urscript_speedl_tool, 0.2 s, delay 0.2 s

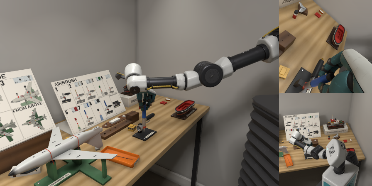R 23 382 940, 1 100 0, 57 0 82, 9, tips 13 33 124, 24 57 125, 6 58 125, -10 43 56, -22 42 51. Base. Camera 538, 0 31 95, 100 0 0

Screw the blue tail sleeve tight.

speedl(in_tool([-0.001, 0.001, -0.002, 0.00, 0.00, 0.04]), a=5)
rq_move(193)
set_thumb([0.001, -0.018, 0.001])
set_index([0.001, 0.032, 0.001])
set_middle([0.000, 0.026, 0.001])
set_ring([0.001, -0.006, 0.008])
set_little([-0.003, 0.002, 0.007])
set_base([0.000, 0.000, 0.00])
